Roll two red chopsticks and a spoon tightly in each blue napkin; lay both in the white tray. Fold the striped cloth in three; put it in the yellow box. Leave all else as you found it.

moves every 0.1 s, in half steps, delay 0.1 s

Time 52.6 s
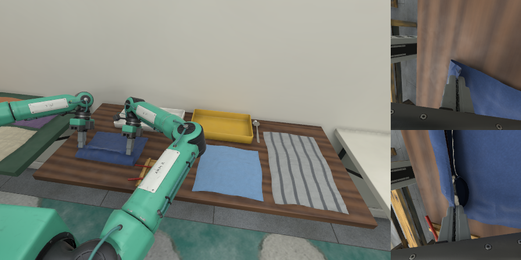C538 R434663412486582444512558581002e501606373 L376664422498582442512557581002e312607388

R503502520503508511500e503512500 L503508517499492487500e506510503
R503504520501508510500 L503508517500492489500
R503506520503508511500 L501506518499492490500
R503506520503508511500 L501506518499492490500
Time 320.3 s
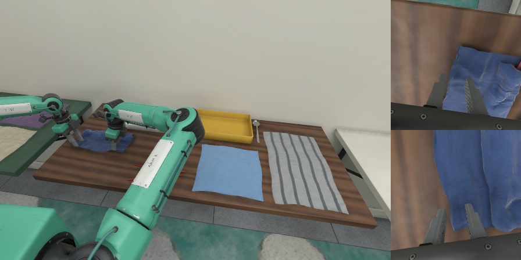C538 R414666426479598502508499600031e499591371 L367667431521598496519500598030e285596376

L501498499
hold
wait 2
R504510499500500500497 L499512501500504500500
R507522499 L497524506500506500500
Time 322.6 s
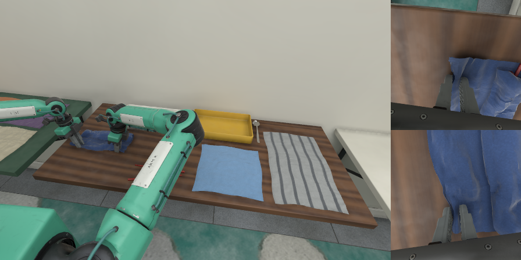C538 R415671428479598502508499600014e498594372 L367672433521598495522500598013e286600377

R501500504500500500495 L501504504500500500495
R501500504 L501504504501500501495
R500500503
L500504500500500500500
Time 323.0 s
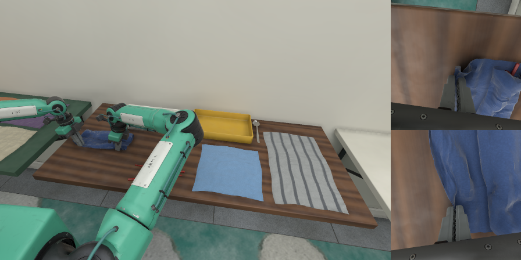C538 R415671429479598502508499600002e498594372 L367672435520598496522500598005e287600377

hold
L500504500500500500490
hold
hold
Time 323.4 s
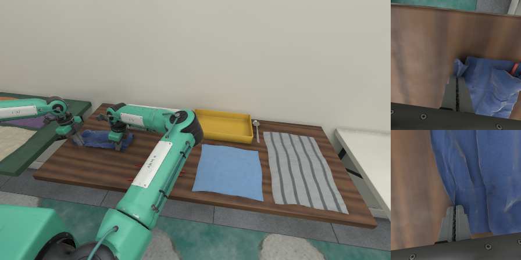C538 R415671429479598502508499600002e498594373 L367672435521598496522500598002e287600378

hold
R501490501 L501490501
R501478504 L501478504
R501472507 L503470506500498500500
R503470508 L503468508
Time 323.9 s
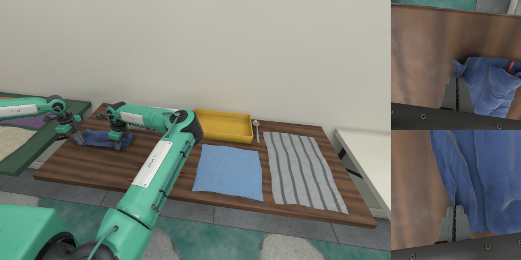C538 R415669430479598502508500600002e498594372 L367670436521598496522500598002e287599378

R503470511 L504468513500498500500
R504472516497500500500 L504468518499496501500e523484509
R504474521493500501500 L503470523493496501500
R504474527487502501500 L506472528489496503500
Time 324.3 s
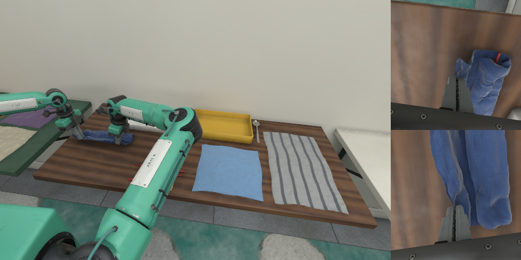C538 R415663433479598501508500600002e497592372 L368664439520598495520501598002e290596378

R504482530484502501500 L504480533486496503500
R504490533484502501500 L506488534484496504500
R504496535486504500500 L506496537486498503500
R506500534486504500500 L507500538486498503500
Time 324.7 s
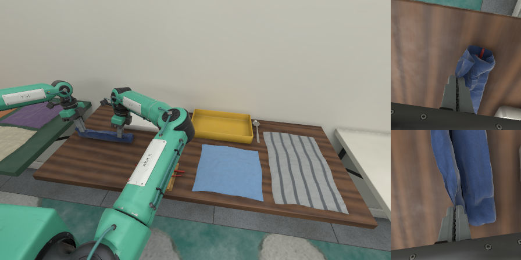C538 R416659440478597491510512599002e490595375 L369659446519597485516512598002e299596383

R506502531487502501500 L507502535486498503500
R506504531489500503500 L506504531489498503500
R504506527490500501500 L504508527492498503500
R503510523493500501500 L504514524493498501500
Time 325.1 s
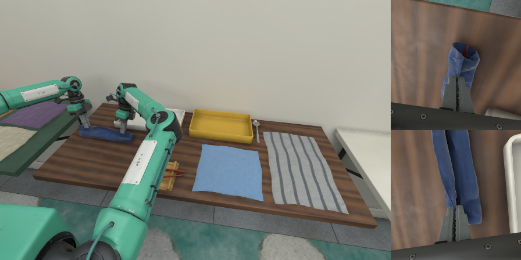C538 R417660448477595481511522597002e480600379 L370660455518595475515523596002e313600388

R503514520494500500500 L503518520496498501500
R503514517 L504516516497498500500
R501508507 L501508507499498501500
R503500500500500500500
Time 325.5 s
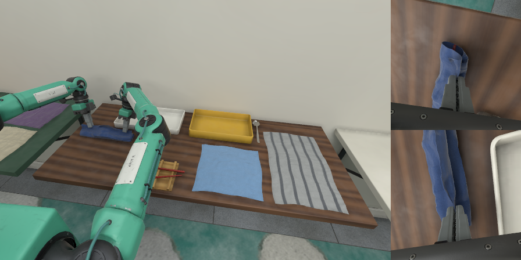C538 R418663453476594476511527596002e470605381 L371664460518594471513527595002e323605390

R501498496
hold
L500500497
hold
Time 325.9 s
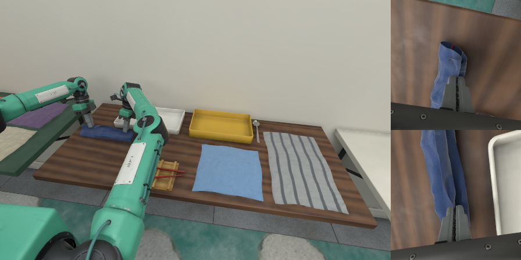C538 R418664453476594476511527596002e470606381 L371664460517594471513527595002e324605390

hold
hold
R501498496
hold
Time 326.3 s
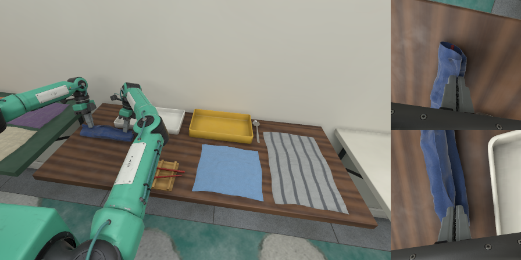C538 R418664453476594476511527596002e470606381 L371664460517594471513527595002e324605390

hold
hold
hold
hold
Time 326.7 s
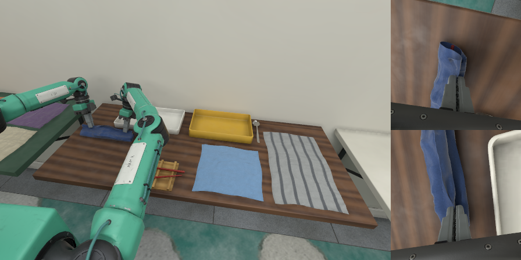C538 R418664453476594476511527596002e470606381 L371664460517594471513527595002e324605390

hold
hold
R500490486504500499500 L499490487504500499500
R497482475508500500500 L497480475507502499500
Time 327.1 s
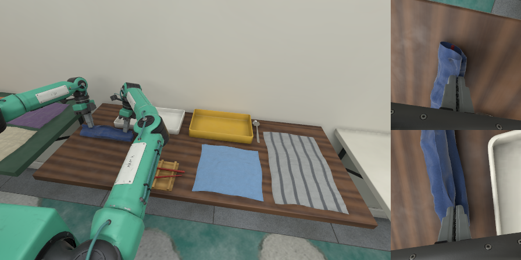C538 R418664453476594476511527596002e470606381 L371664460517594471513527595002e324605390

R499478467511500500500 L496476467510502499500
R499482465513500499500e547468487 L497480463513502499500
R496490462516500499500 L496488459514502497500
R494496458516498499500 L493494456516504496500
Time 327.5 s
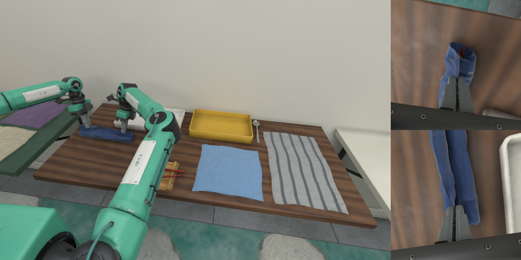C538 R417660447477596484511519598002e481599378 L370661454517596478514519597002e311600387

R494500458516498499500 L492498455516504496500
R496504459516498499500 L494504455514502497500e448488476
R497516460516496499500 L494516458514502497500e456492479
R497524460513496499500 L494528460513502499500
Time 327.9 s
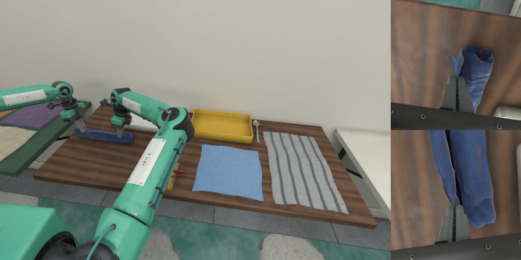C538 R416661439479598496510506599002e492593374 L369661445520598490517507598002e296596381

R496528462508498500500 L496532462507502499500
R496530465 L497530463504504499500
R497524466 L497526463
R497518466e506498497 L496522462500502500500
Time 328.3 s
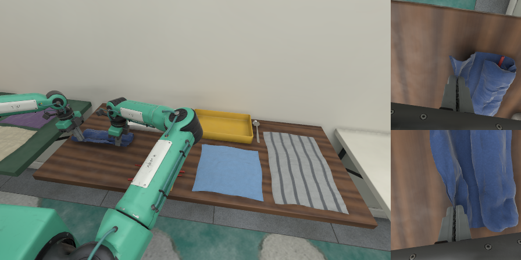C538 R415667431479598502508499600002e497593372 L368667437521598496519500598002e288597378

R496512465 L496514462
R497506463 L496506462
R497502463 L496502465
R499500467500500500524 L497500469500500500524
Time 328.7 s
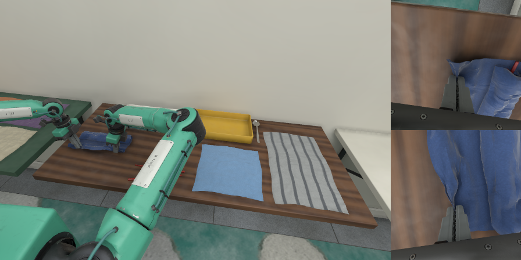C538 R414670423479598502508500600002e500591371 L367671429521598496520500598002e284598375

R499498479 L497498480
L500498492
hold
hold
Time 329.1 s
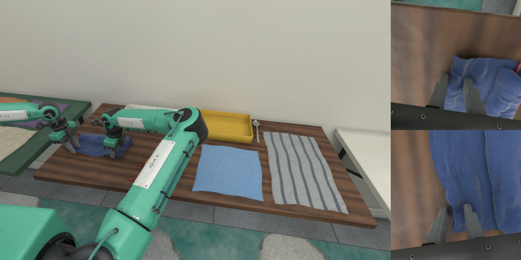C538 R413670419479598502508499600026e501590370 L366671424521598496520499598026e281597373

hold
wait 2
L501496499
hold
hold
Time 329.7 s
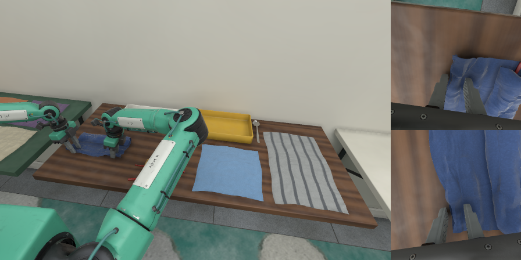C538 R413670419479598502508500600026e501590370 L366671425521598496520500598026e281597374

hold
R499484501503500503500 L503482500500500497500
R496468504503502506500 L506466503500498494500
R493462507503502506500 L510464507501498493500
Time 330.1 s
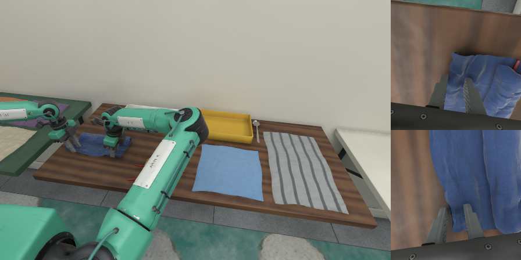C538 R413668419478597503508499600026e501590370 L367669425522597496520500598026e281597373

R489470514503502506500 L514470514503498494500
R483484523504502507500 L518484521503498494500e516498510
R482496527504502507500 L521500524501500493500e520504514
R483510525503500506500 L518514521501500493500
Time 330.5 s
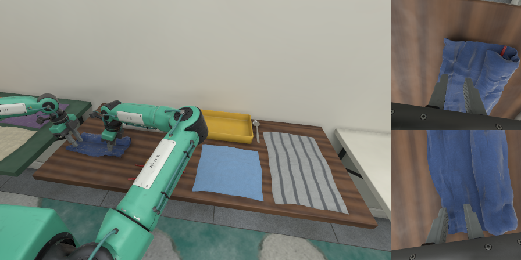C538 R410663423473596506510497599026e501589370 L370664429527596498518497598026e282596374

R484522521503500506500 L516522516501498493500
R489530514504502507500 L513528513501498493500
R496530510 L508530508501498493500
R500520503503502503500 L504520504
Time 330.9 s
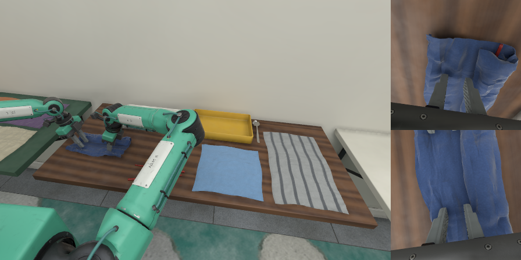C538 R407669428469595508511495599026e499594372 L373670433532595499517496598026e284599376

R500508500 L500508500
L500500497
R500500497
hold
hold
